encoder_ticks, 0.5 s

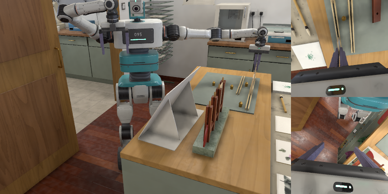R joints 131 38 -96 110 -53 97 -107, 346 -136 327, 0 0 -100, 0 100 0, 128. L joints 130 101 -106 32 -115 96 -98, 110 836 106, -1 0 -100, -48 -87 0, 5. Torso joints 395. Base. Camera 1712 -11 663, -91 3 -42, 4 100 -3
3539,2477,958,3302,1447,3152,833,128,3530,3196,846,2411,743,3144,929,5,395,0,0,2048

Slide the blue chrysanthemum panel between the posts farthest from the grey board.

3539,2476,958,3301,1447,3152,833,128,3481,3165,1004,2397,654,3210,910,0,395,0,0,2048
